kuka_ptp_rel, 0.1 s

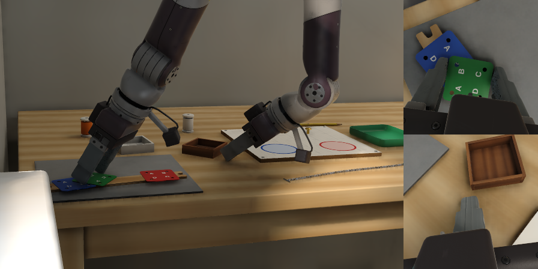R joints -7 69 50 64 0 -53 0, 524 -135 16, 76 9 -64, 11 -99 0, 0. L joints -11 99 -11 60 107 -16 -85, 650 133 22, 48 17 -86, 27 -96 -4, 59. Torso joints 861. Camera -19 883 335, 50 -83 -24, -85 -52 3

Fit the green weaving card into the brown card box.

L: GRIP(56.0)
